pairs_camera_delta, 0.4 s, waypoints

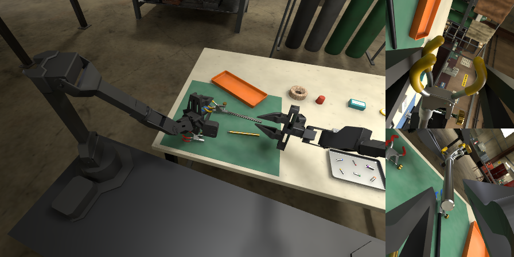R 228 -26 660, -89 -29 36, 9 -87 -48, 25. L 69 -89 723, 66 -44 61, 3 -79 -61, 46. Camera 639, 0 -63 -78

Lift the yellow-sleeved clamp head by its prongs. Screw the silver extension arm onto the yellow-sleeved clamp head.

R: position x=+0 y=+1 z=+0 rotation rx=+42.2 ry=+13.6 rz=-17.4 | L: position x=+0 y=+0 z=+0 grip=-10
